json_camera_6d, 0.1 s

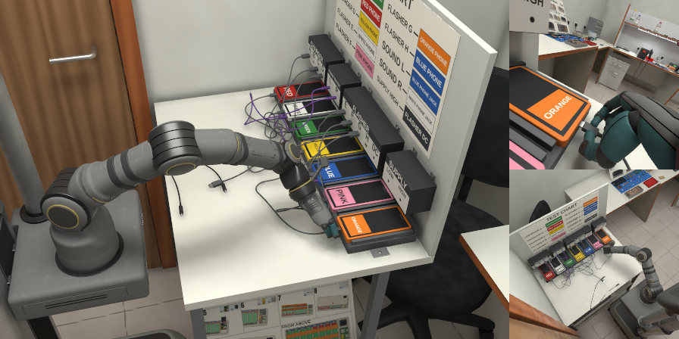R 186 149 1262, 45 64 62, 23 59 -77, 3, tips 15 28 90, 16 48 92, 5 38 53. Base. Camera 1760, -1 -76 -65
{"arm": {"position": [0.186, 0.149, 1.262], "rotation": [0.862, -0.494, -0.115, 0.234, 0.588, -0.774], "gripper": 0.003, "thumb": [0.015, 0.028, 0.090], "index": [0.016, 0.048, 0.092], "middle": [0.005, 0.038, 0.053]}, "base": [0.000, 0.000, 0.000]}

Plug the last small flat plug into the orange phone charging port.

{"arm": {"position": [0.188, 0.149, 1.262], "rotation": [0.854, -0.514, -0.086, 0.231, 0.520, -0.822], "gripper": 0.000, "thumb": [0.016, 0.038, 0.086], "index": [0.018, 0.038, 0.086], "middle": [0.005, 0.038, 0.053]}, "base": [0.000, 0.000, 0.000]}
